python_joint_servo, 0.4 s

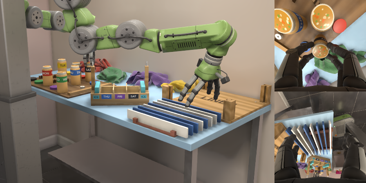R joints 70 16 70 12 131 151 -110, 289 -607 156, 11 33 -94, -95 31 0, 126, tips 18 -74 147, 18 74 147, -18 74 147, -18 -74 147. L joints 8 50 18 24 143 114 -12, 683 281 117, 0 0 -100, 83 55 0, 34, tips 18 25 147, 18 -24 147, -18 -24 147, -18 24 147. Torso joints 757. Base. Camera -864 -1131 532, 79 55 -27, 57 -82 0
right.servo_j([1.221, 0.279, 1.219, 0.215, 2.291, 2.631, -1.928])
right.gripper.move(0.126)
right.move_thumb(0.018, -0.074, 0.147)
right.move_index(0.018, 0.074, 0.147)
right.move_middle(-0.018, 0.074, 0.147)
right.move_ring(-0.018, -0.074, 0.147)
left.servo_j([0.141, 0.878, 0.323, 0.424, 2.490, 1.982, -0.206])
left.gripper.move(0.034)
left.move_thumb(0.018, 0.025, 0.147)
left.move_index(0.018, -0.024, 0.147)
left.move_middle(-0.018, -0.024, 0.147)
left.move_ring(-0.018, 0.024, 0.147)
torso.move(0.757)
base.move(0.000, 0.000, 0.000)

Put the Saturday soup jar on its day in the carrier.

left.servo_j([0.140, 0.864, 0.354, 0.427, 2.474, 2.012, -0.222])
left.gripper.move(0.017)
left.move_thumb(0.019, 0.011, 0.143)
left.move_index(0.018, -0.005, 0.140)
left.move_middle(-0.018, -0.004, 0.140)
left.move_ring(-0.018, 0.006, 0.140)
